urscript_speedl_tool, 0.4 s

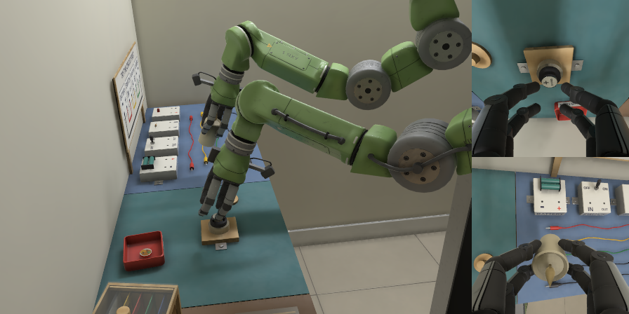R -89 433 1060, -39 91 12, -8 -16 98, 22, tips 18 -19 145, 18 19 146, -18 21 145, -18 -20 145. L -78 498 772, -42 91 0, 1 0 -100, 30, tips 18 23 146, 18 -23 147, -18 -22 147, -18 23 147. Base. Camera 569, -2 44 90, 100 5 0

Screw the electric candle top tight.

speedl(in_tool([0.007, -0.102, -0.018, 0.11, -0.11, -0.28]), a=5) # right
rq_move(241) # right
set_thumb([0.000, 0.000, 0.000]) # right
set_index([0.000, 0.000, 0.000]) # right
set_middle([0.000, 0.000, 0.000]) # right
set_ring([0.000, 0.000, 0.000]) # right
speedl(in_tool([0.039, 0.132, -0.125, 0.00, 0.00, 0.00]), a=5) # left
rq_move(195) # left
set_thumb([0.000, 0.000, 0.000]) # left
set_index([0.000, 0.000, 0.000]) # left
set_middle([0.000, 0.000, 0.000]) # left
set_ring([0.000, 0.000, 0.000]) # left
set_base([0.000, 0.000, 0.000])
